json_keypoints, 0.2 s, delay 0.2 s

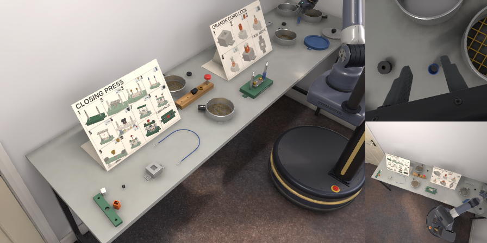R 561 -400 78, 42 -11 -90, -27 -96 0, 45. Base. Camera -286 1557 1060, 49 -51 -71, -71 -70 0
{"arm": {"points": [509.7, -385.8, 185.5, 569.4, -368.3, 77.9, 551.8, -431.0, 77.6]}, "base": [0.0, 0.0, 0.000]}

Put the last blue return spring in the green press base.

{"arm": {"points": [501.4, -389.6, 165.7, 561.2, -372.1, 58.1, 543.5, -434.8, 57.8]}, "base": [0.0, -0.2, 0.000]}
